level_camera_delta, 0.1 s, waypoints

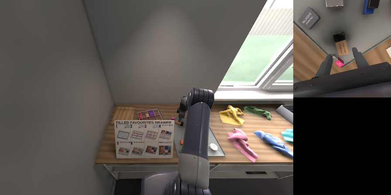R 312 739 579, 0 100 1, -38 1 -93, 54. Base. Camera 825, 0 64 77, 100 0 0

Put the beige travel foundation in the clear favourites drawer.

R507509498500506499500 B500500500
